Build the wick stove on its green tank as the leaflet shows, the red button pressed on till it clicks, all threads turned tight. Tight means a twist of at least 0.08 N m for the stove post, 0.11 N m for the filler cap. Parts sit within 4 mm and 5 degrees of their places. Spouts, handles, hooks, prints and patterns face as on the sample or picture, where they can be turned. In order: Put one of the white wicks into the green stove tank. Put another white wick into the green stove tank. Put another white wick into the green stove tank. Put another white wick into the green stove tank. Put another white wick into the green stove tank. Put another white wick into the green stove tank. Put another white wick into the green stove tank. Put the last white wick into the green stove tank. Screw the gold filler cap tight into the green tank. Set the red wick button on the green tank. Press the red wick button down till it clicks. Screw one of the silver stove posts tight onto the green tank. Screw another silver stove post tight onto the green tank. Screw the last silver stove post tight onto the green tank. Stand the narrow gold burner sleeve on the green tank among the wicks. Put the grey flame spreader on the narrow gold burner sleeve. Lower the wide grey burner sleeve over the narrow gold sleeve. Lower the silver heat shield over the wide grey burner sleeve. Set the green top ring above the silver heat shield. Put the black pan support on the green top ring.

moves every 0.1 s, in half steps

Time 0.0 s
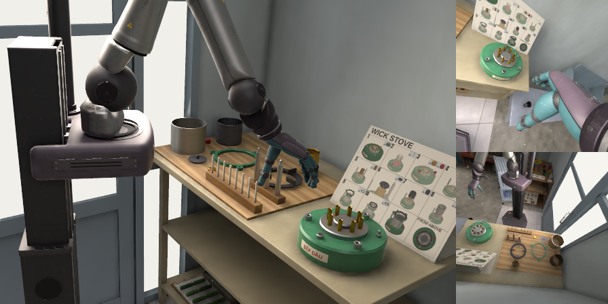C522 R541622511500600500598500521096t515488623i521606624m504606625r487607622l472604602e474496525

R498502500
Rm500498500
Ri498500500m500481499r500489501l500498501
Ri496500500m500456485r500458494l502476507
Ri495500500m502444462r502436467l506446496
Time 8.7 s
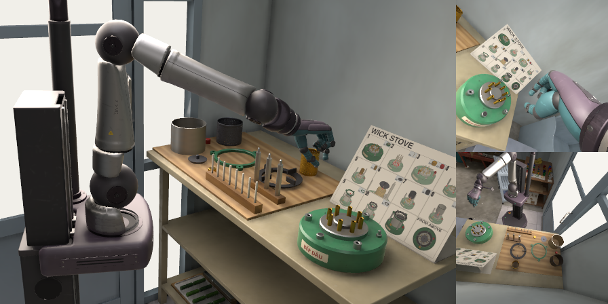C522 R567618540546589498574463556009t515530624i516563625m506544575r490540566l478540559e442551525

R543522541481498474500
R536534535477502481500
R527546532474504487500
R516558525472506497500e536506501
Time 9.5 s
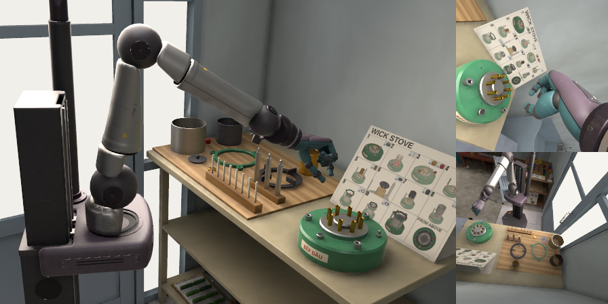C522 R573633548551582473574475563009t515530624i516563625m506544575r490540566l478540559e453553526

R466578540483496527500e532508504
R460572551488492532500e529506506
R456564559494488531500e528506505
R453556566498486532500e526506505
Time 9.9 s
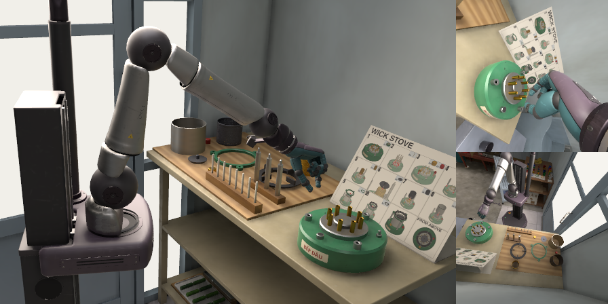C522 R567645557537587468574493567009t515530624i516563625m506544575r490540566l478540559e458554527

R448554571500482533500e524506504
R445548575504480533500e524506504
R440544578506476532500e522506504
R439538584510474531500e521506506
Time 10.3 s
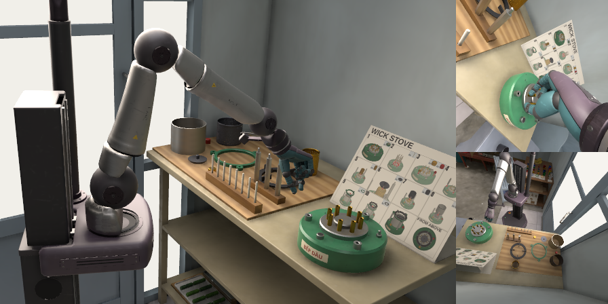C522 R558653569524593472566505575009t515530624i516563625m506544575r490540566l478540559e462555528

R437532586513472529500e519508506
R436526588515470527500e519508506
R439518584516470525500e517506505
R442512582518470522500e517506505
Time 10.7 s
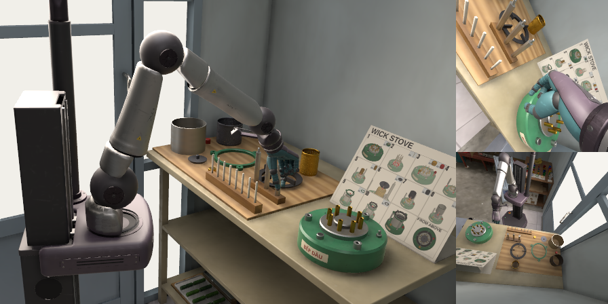C522 R548657583514597482553508585009t515530624i516563625m506544575r490540566l478540559e465556529

R444506579519470520500e515506505
R449502574519472516500e513506505
R452498568520474514500e511504504
R458494561518478512500e512504502
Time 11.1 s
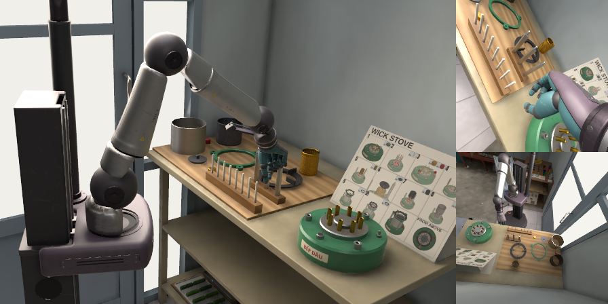C522 R540658595507600494539503592009t515530624i516563625m506544575r490540566l478540559e468557530

R463494554519480510500e510504502
R469492547517484507500e508504501
R475494536515486505500e506502503
R480494529511490504500
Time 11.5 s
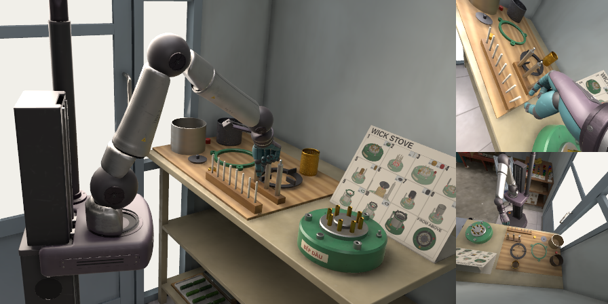C522 R535656603503600503530497595009t515530624i516563625m506544575r490540566l478540559e469557531

R486496520507492503500
R491496513
R495498505
hold
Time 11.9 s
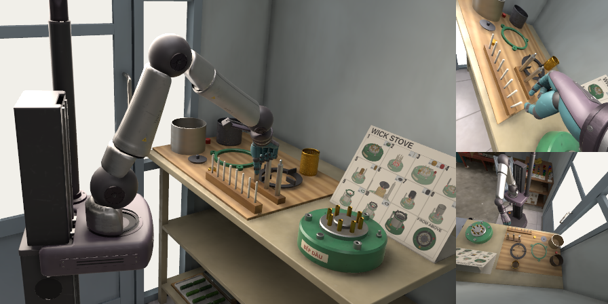C522 R534656606501600505528495596009t515530624i516563625m506544575r490540566l478540559e470558531

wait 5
R499500496
hold
hold
hold
R498512498
R498524498
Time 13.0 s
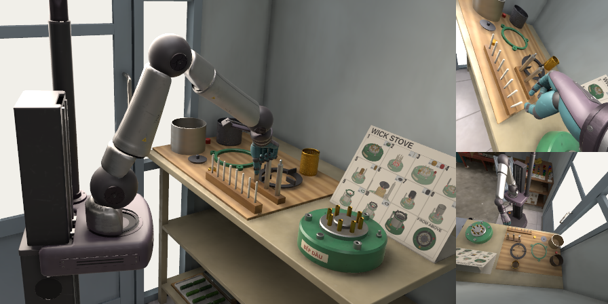C522 R533656606501600505528495596009t515530624i516563625m506544575r490540566l478540559e470558531

R501538496502500500500
R501548496
R501552496502500498500
R501552496
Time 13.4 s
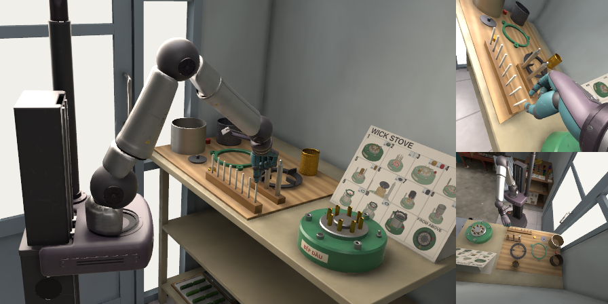C522 R534664606501600506528494596009t515530624i516563625m506544575r490540566l478540559e475560531

R498542498
R498532498
R498518498
hold
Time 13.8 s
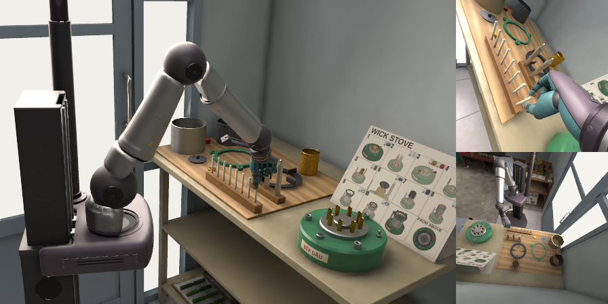C522 R534668606502600506528494596009t515530624i516563625m506544575r490540566l478540559e479562530

hold
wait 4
Rt500505500i500496500
hold
hold
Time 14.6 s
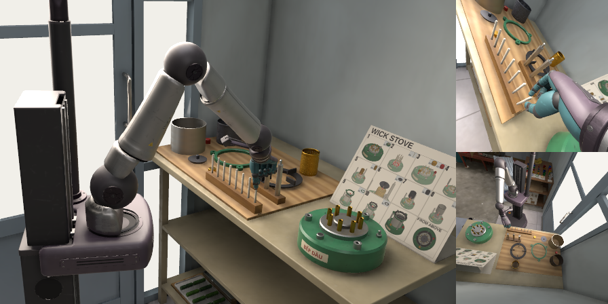C522 R534669605502600506528494596004t515533624i516561625m506543575r490540566l478540559e479562530

Rt500504500i500496500
Rt500503500i500496500
Rt500503500i500496500
Rt500504500i501496500
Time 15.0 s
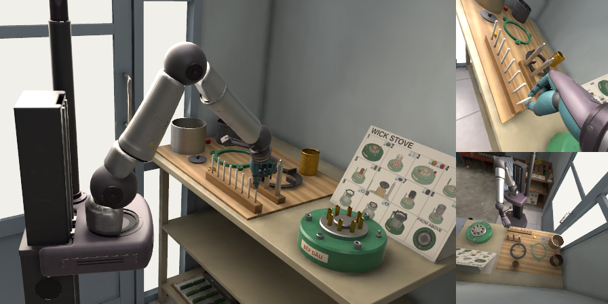C522 R534669605502600506528494596000t515536624i516557625m506543575r490540566l478540559e479562530

Rt500502500
Rt500500499i500499499m500500499r500500499
Rt500500499m500500498l501500499
Rr500500498
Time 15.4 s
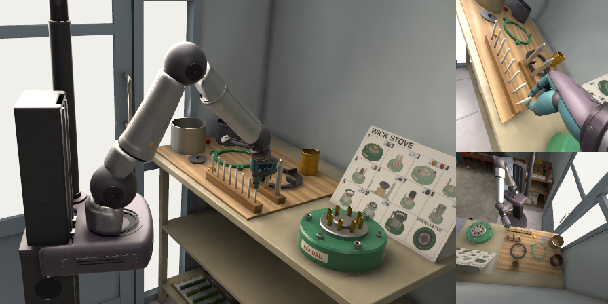C522 R534668605502600506528494596000t515536624i516556625m506544574r490540565l478540559e479562530

Rt500502500m500500498
Ri500499500l500500499
hold
hold
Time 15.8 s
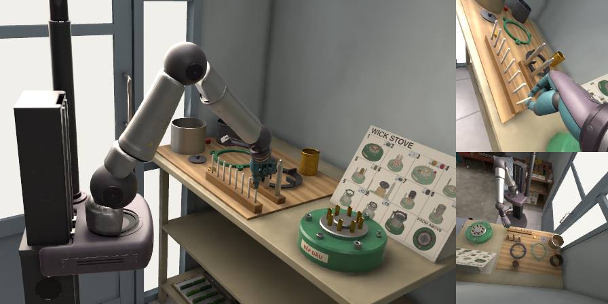C522 R534669605502600506528494596000t515537624i516557625m506544572r490540564l479540558e479562530

Rt500501500
R498498498t501503499i501497499
R498484498t501507498i501493498m500500499r500501499l500500499
R498464498t501511496i502488496m500500497r500500497l501500498
R501442496500502500500t501512496
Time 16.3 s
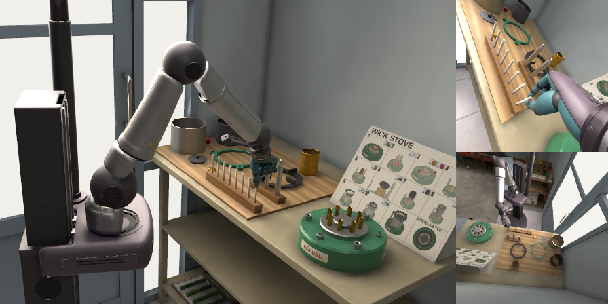C522 R534667605502600506528494596000t515538624i516555625m506544571r490541563l478540557e477561530

R508424491500504500500i502489496m500500497r500500497l501501498
R531418475500510500500i502489496m500500497r500500497l500501498
R558420454500514500500m500500497l500500498
R582432434500518500500m500500497r500501497l500500498
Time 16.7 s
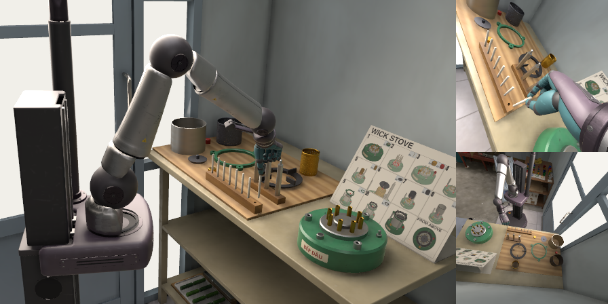C522 R536656604502600506530494595000t515538624i517555625m506544568r490540560l479540555e470558530

R601442421500522500500
R610452413500524500500m500500497r500501498l500501498
R615460410500524500500
R615464408500524500500m500501498r500501498l500501498
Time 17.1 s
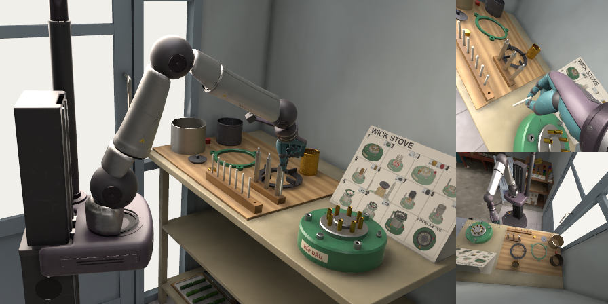C522 R552646592503600506541494591000t515538624i517555625m507544564r490541557l478541552e472558528

R617466408500524500500
R617466408500524500500
R617466408500524500500
R617466408500524500500
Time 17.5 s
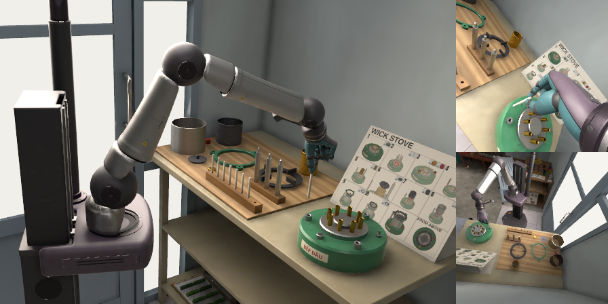C522 R573640576503600505554494584000t515538624i517555625m507545563r490542556l478542551e479562526

R617468408500524500500
R617470408500524500500
R615478408498524500500e570550497
R605494418498522500500e567552499
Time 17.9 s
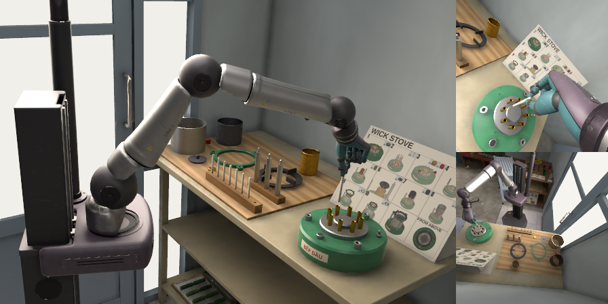C522 R590636564503600505563494577000t515538624i517555625m507545563r490542556l478542551e490568525

R588510431498518498500e562552497
R560522452500514498500
R534526472500510498500
R513520486
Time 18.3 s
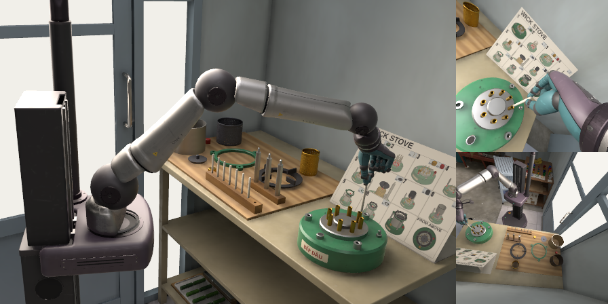C522 R604637553504600504571494570000t515538624i517555625m507545563r490542556l478542551e498575524

R503514494t502512496r499501500
hold
R498508500
hold
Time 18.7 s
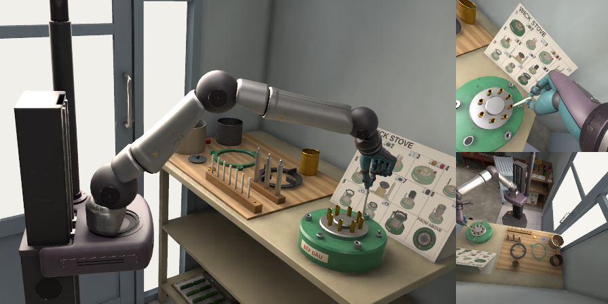C522 R605639552504600504572494569000t515538624i517555625m507545563r490543556l478542551e498575524

R498504500
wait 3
R496502501
R496504501
R495510503
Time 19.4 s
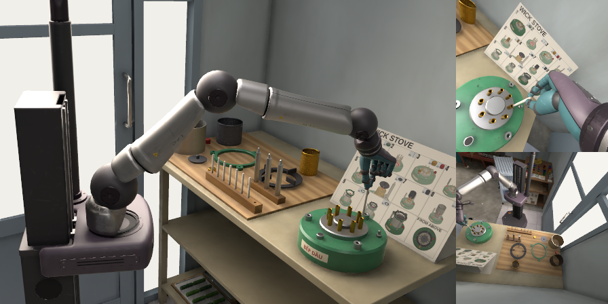C522 R605640552504600504572494569000t515538624i517555625m507545563r490543556l478542551e498575524

R496514501
R496520499
R496524499
R498520498
